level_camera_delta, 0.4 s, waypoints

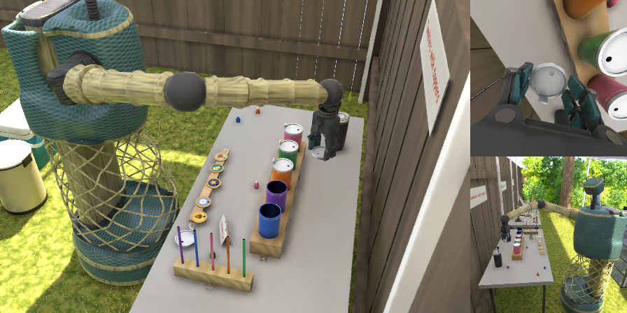R 301 987 1257, 1 100 -1, -56 1 83, 65. Base. Camera 1147, 0 63 78, 100 1 0

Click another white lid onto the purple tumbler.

R460460450500422501490 B500500500
